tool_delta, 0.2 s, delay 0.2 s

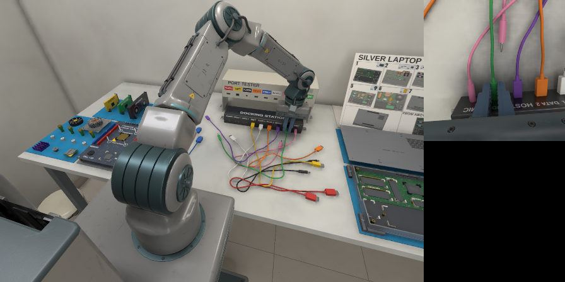R 293 526 688, -1 100 -1, -96 0 29, 9. Base. Camera 550, -2 64 77, 100 3 0

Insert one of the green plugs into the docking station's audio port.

R502500500500499500491 B501500501
